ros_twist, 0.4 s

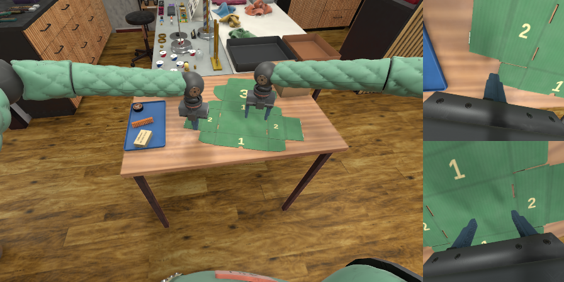R 772 -259 55, 1 0 -100, -23 -97 0, 76. L 727 14 55, 0 0 -100, -23 -97 0, 0. Head -5 50. Camera 141 -8 665, 63 -5 -77, -8 -100 0

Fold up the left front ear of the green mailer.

right_twist: {linear: {x: 0.000, y: -0.002, z: -0.087}, angular: {x: 0.00, y: 0.01, z: 0.02}}
right_gripper: {position: 0.076}
left_twist: {linear: {x: -0.002, y: -0.002, z: -0.089}, angular: {x: 0.00, y: 0.00, z: 0.00}}
left_gripper: {position: 0.000}
head: {pan: 0.00, tilt: 0.00}
